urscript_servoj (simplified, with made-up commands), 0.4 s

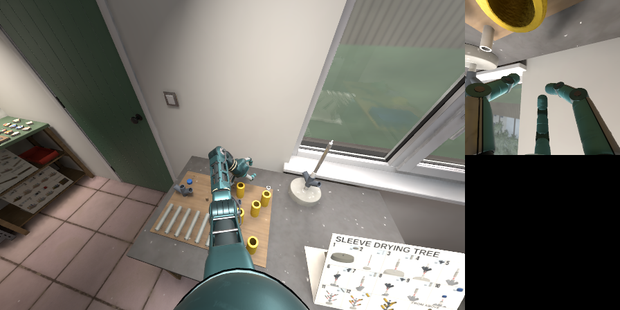R joints -16 46 55 -46 -106 -6, 697 2 162, 67 -44 -59, 72 57 40, 37, tips 0 -52 153, 12 7 152, -12 7 152. Torso joints 691. Base. Head 8 43. Camera 112 11 791, 72 10 -68, 14 -99 0
servoj([-0.2745, 0.7953, 0.9662, -0.8008, -1.8451, -0.1018])
rq_move(191)
set_thumb([0.000, -0.052, 0.153])
set_index([0.012, 0.007, 0.152])
set_middle([-0.012, 0.007, 0.152])
set_torso([0.691])
set_base([0.000, 0.000, 0.0000])
set_head([0.1405, 0.7522])

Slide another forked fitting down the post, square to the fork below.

servoj([-0.3302, 0.7609, 0.9694, -0.9493, -1.7526, -0.6467])
set_base([0.000, 0.000, -0.0001])
set_head([0.1419, 0.7526])
